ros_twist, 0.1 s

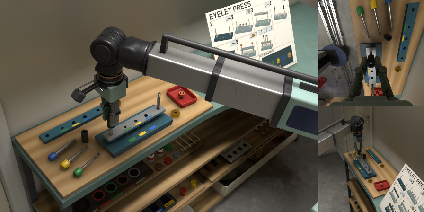R 673 352 129, 0 0 -100, 100 -1 0, 20. Camera 59 795 842, 53 -54 -66, -67 -74 7

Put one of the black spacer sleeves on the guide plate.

twist: {linear: {x: 0.001, y: 0.001, z: -0.056}, angular: {x: 0.00, y: 0.00, z: 0.00}}
gripper: {position: 0.010}
